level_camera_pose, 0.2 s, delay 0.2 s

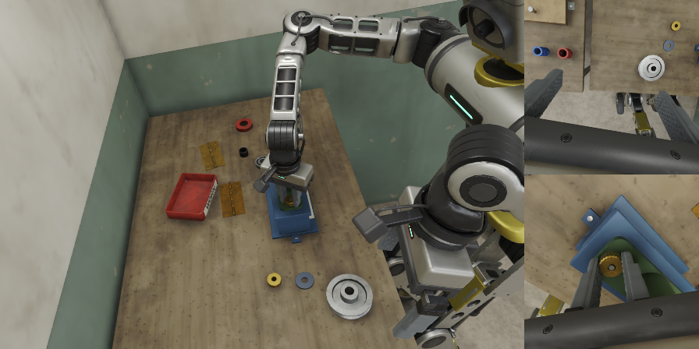R -35 758 648, -1 100 3, -88 -2 47, 24. L 103 480 258, -27 96 1, 4 0 100, 110. Base. Camera 1648, -10 71 70, 99 14 0
R491689412499600503412498547024 L526620315473596501504500600110 B500500500

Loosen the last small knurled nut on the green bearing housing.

R491689412500600503409501457000
